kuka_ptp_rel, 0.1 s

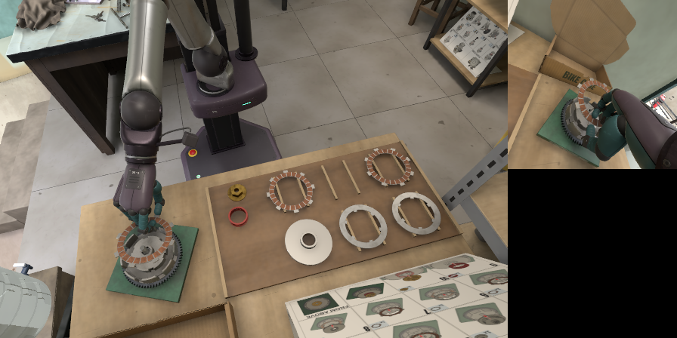R joints 46 19 27 93 -25 22 21, 598 -236 101, 18 -9 -98, 88 -43 20, 6, tips 18 32 107, 18 61 108, 6 44 66, -10 42 59, -22 41 53. Torso joints 476. Camera 911 -68 689, -53 11 -84, 29 95 -6

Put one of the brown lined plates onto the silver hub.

PTP_REL {A1 -0.92, A2 0.48, A3 -1.37, A4 0.84, A5 -0.88, A6 -1.68, A7 1.08}
GRIP(2.2)
